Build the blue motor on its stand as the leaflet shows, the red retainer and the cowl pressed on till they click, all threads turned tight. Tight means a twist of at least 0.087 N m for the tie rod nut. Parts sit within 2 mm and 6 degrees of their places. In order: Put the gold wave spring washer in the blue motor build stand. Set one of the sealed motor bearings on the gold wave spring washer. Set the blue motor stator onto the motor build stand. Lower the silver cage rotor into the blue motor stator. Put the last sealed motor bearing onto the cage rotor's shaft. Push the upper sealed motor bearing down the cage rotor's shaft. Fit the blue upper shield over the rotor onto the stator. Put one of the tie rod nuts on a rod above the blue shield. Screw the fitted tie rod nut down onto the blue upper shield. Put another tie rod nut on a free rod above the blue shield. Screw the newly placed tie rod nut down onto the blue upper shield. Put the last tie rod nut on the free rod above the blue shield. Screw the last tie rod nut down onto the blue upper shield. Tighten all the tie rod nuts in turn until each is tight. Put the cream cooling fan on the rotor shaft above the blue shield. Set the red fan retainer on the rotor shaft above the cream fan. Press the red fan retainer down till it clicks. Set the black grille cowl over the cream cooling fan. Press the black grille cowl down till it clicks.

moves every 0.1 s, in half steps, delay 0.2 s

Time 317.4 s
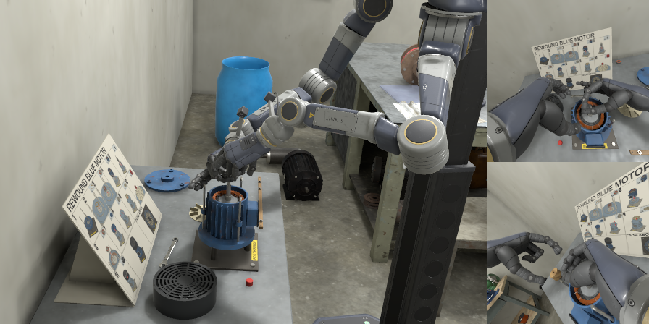C525 R502666576536521409407500463000t515540623i522546618m505544614r482645598l461624584e567633677 L504658568490593536596500528066t515494625i524413626m506413626r490460565l479461559e597607508

hold
L501498505
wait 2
Rt502511496i499495498m500495497
Rt500486502i499516507m501517510
Rt500486501m502517510
Ri499516506m504518509
Rm502515505
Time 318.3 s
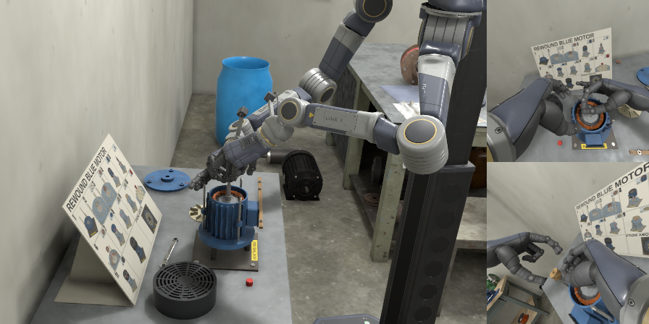C525 R502666577536521409407500463000t515540623i522548619m505546616r482645598l461624584e567633677 L504658568490593536596500528066t515494625i524413626m506413626r490460565l479461559e597607508

Rm498505501
Rm497500500
Rm497496499
hold
hold
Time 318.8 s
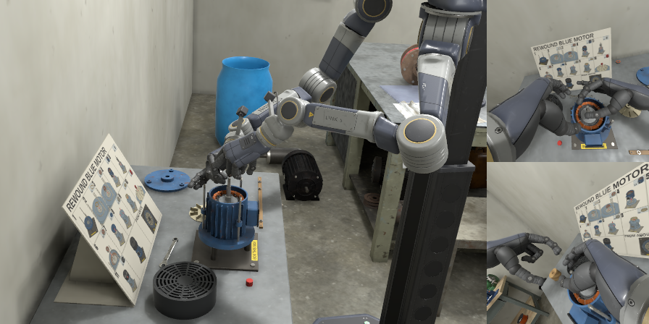C525 R501666578536521409407500463024t515527624i521563625m506567626r482645598l461624584e567633677 L504658569490593536596500528066t515494625i524413626m506413626r490460565l479461559e597607508

hold
hold
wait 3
R498482508
R493464519
R488450535
